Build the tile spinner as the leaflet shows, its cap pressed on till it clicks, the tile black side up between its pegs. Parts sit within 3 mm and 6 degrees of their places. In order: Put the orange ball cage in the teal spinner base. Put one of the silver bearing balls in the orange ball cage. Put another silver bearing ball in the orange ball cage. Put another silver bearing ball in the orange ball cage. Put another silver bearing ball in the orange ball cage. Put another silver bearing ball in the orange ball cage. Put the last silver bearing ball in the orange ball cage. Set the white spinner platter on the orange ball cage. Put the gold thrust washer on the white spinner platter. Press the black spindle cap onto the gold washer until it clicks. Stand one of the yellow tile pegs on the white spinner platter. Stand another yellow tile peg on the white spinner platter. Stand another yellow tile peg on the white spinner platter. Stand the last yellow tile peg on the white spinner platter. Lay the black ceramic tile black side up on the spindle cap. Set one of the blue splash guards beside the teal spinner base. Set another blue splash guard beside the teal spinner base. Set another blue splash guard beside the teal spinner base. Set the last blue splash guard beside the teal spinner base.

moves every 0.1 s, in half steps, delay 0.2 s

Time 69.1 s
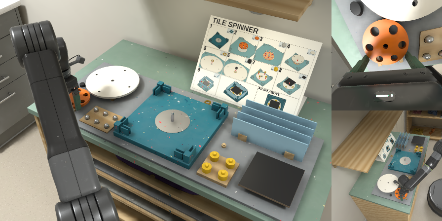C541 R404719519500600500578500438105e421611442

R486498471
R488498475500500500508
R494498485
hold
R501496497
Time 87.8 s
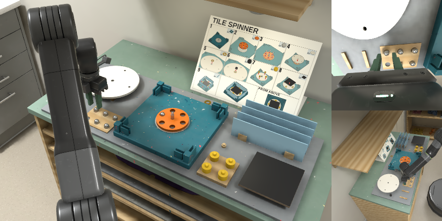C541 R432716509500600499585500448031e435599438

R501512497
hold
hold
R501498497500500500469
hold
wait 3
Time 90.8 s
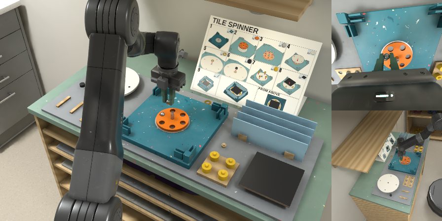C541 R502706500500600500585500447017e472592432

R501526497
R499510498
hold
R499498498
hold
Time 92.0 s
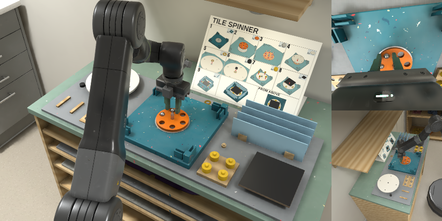C541 R503713499499600501585501447031e473595435

hold
R499480498
R494462497
R466452494
R437456491
R412470489
R402488488
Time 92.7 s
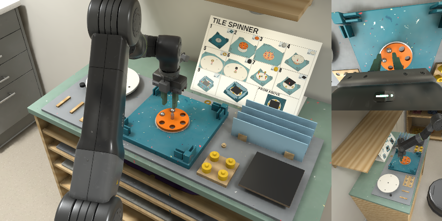C541 R496704499499600501585501447031e469589430

R398498488
R398500488
R398500488500500500500
R400498487
R399498485
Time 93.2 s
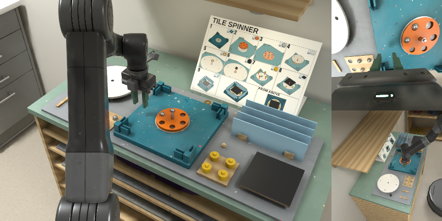C541 R470703496500600501585500447031e455585426

R400500487
R400502487
R402506488
R419526489
R444548491
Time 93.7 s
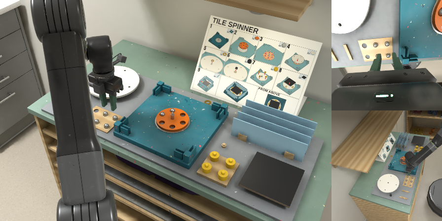C541 R443704493500600501585500447031e442584423

R471548494
R491534496
R501516497
hold
hold
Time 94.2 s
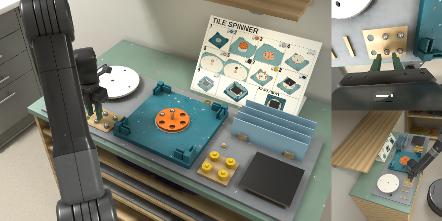C541 R435714493500600500585500447031e437589427

hold
R502512499
R502524499
R501528497
R501522497
R501512497
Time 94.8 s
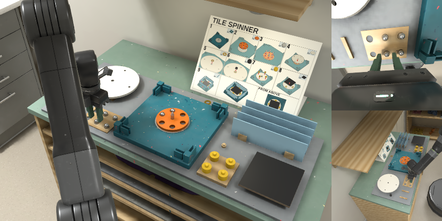C541 R435717493500600500585500447031e436591430

hold
hold
R502498499500500500469
hold
hold
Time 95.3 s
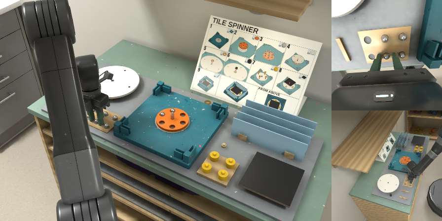C541 R435720493500600500585500447031e436592431

hold
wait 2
R501480497
R502456496
R513430495
R531418493
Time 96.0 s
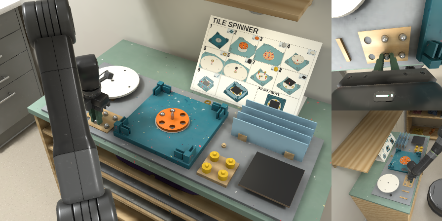C541 R435717493500600500585500447017e437590428

R561434490
R587462486
R599486483
R604496483
R604498483
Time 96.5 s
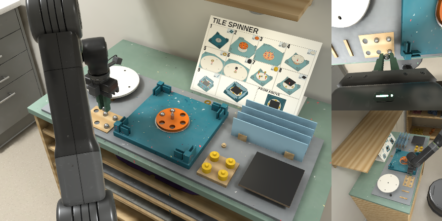C541 R450703491499600500585501447017e447582421

R604498483
R604498483
R603500481
R601504482
R595512484
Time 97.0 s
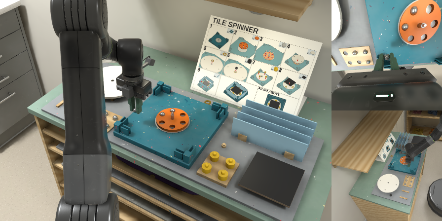C541 R477703487499600500585501447017e460581420

R563532489
R526546494
R505542497
R501526497
R501512497
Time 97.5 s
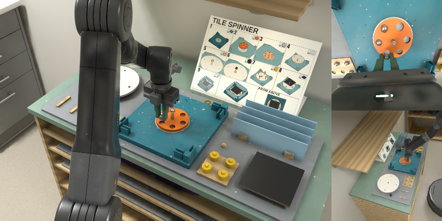C541 R494710484500600500585500447017e468585425

hold
R499498498
hold
hold
hold
R501498497500500500514
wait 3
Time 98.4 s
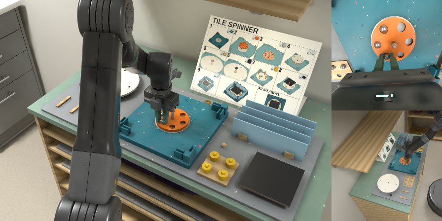C541 R494713484500600500585500447017e468586426

hold
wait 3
R499482498
R493464500
R470452508
R444454519
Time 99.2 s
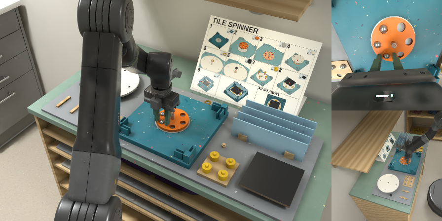C541 R494711484500600500585500447031e467585424

R421470528
R409490530
R405500532
R405498532
R407498531
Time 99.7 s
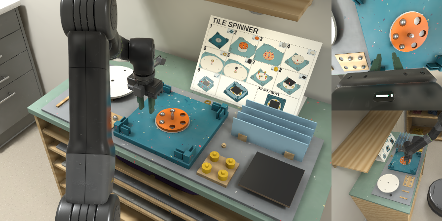C541 R476703491500600500585500447031e457584424

R407498531
R406502530
R409506530
R426526525
R451548515
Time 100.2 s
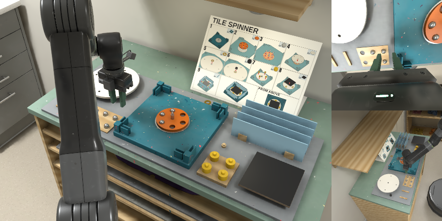C541 R450704500500600500585500447031e445588428

R476548507
R492532502
R501514497
hold
R501498497
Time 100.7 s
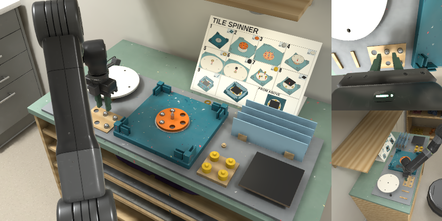C541 R441714503500600500585500447031e440593433

hold
R501502497
R501512497
R501524497
R502528499
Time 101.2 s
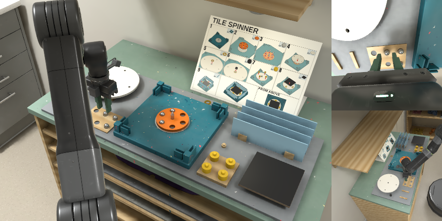C541 R441715503500600500585500447031e440594434

R503524498
R502512496
hold
hold
R501498497500500500469
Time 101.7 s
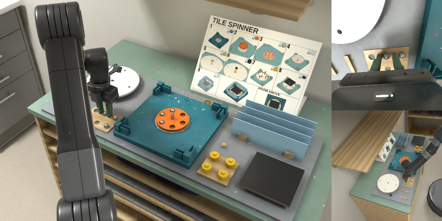C541 R441720503500600500585500447031e440597436

hold
hold
hold
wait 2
R499478498
R503456498
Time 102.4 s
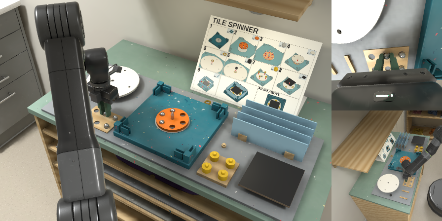C541 R441720503500600500585500447017e440597437

R516430495
R533418492
R561434490
R587462486
R600486485500500500500
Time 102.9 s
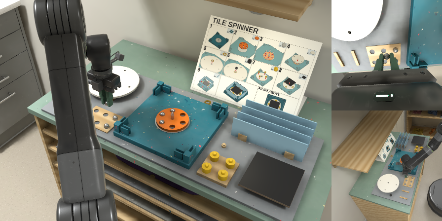C541 R448704502500600500585500447017e445588429

R603494486
R605498485
R604498483
R604498483
R604498483
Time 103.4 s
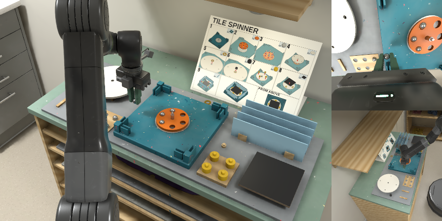C541 R476703499499600500585501447017e458587428

R604498483
R604500483
R603504486
R596512486
R564532490
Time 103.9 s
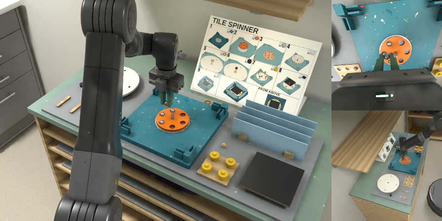C541 R503703495499600500585501447017e472588428

R529548494
R506544499
R499528498
hold
hold
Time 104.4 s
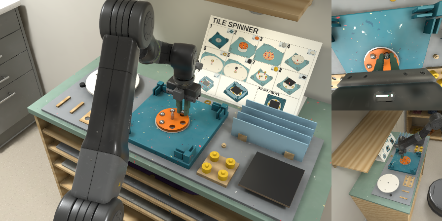C541 R512713494500600500585500447017e478593432

R499498498
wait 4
R499500498
hold
hold
hold
R499498498500500500514
hold
hold
hold
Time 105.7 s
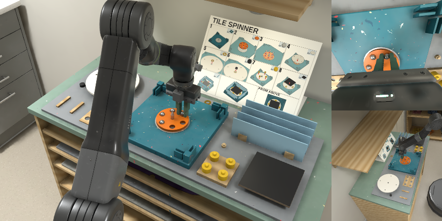C541 R512713494500600500585500447017e478594433

hold
hold
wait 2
R501480497
R494462497
R468450493
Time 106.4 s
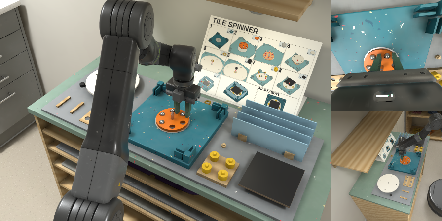C541 R512712494500600500585500447031e478593432

R438454490
R415470490
R402490488
R400498487
R400498487
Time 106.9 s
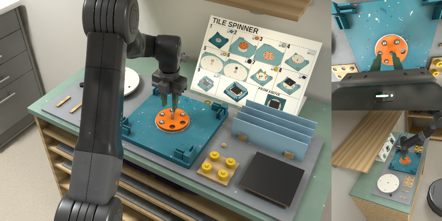C541 R495703492500600500585500447031e468586426

R400498487
R400498487
R399498485
R399500485
R400500487
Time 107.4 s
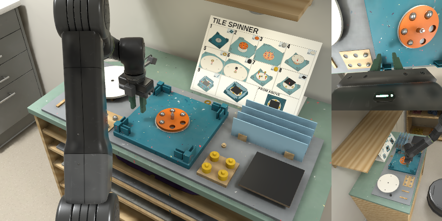C541 R468703489500600500585500447031e454582422

R404506487
R421528488
R444548491
R472548496
R492534498
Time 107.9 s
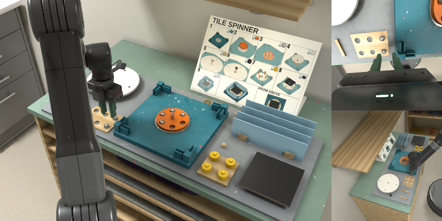C541 R445709487500600500585500447031e443584422

R501516497
hold
hold
hold
hold
R502512499
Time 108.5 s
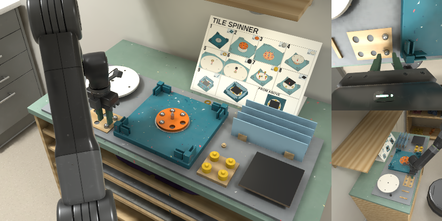C541 R444714487500600500585500447031e442586425

R502526499
R501530497
R501522497
R501512497
hold
hold
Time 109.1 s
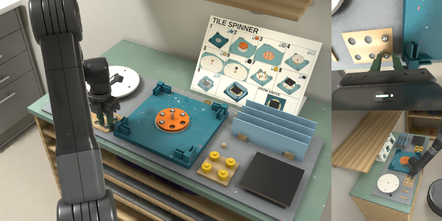C541 R444720487500600500585500447031e441589429

R501498497500500500469
hold
hold
hold
hold
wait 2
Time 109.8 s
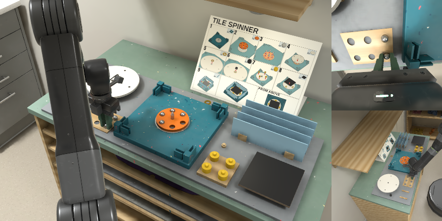C541 R444720487500600500585500447017e441589429

hold
R501478497
R503456498
R514432496
R531420493
R560434488
R584462485
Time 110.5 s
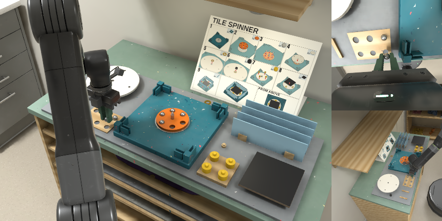C541 R447707486500600500585500447017e444583421

R598486485500500500500
R602494484
R604498483
R604498483
R604500483
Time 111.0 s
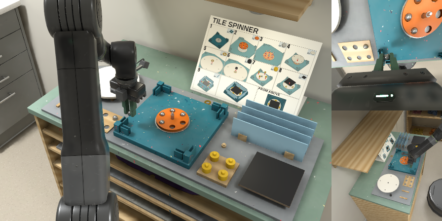C541 R472702483499600500585501447017e457579418

R602500484
R599504484
R593512485
R563532489
R526548494
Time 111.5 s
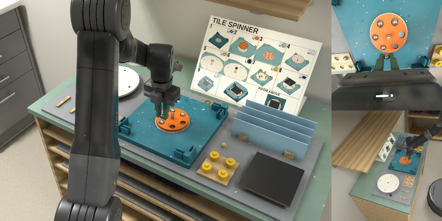C541 R499704479499600500585501447017e470581419

R505542497
R499526498
R499510498
R499504498
hold
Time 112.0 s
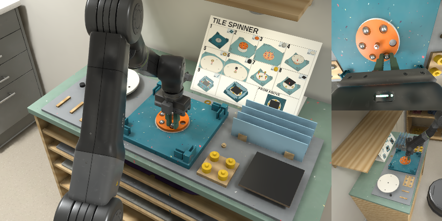C541 R503713478500600500585500447017e473585424

hold
R499498498500500500514
hold
hold
R501498497
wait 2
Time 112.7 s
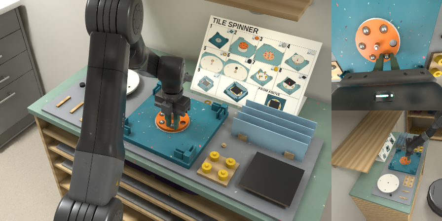C541 R503713479500600500585500447031e473585424

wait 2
R499476498
R491454501
R459448513
R425460526
R402478534
